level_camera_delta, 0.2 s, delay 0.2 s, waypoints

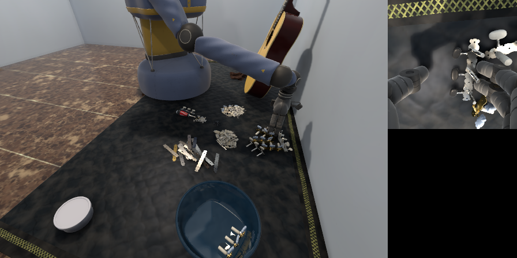R 420 561 728, 0 100 0, -44 0 -90, 72, tips 0 -48 176, 15 46 178, -15 46 178. Camera 588, -1 62 79, 100 1 0

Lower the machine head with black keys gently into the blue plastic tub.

R504500506500500500501t500500500i500500500m500500500
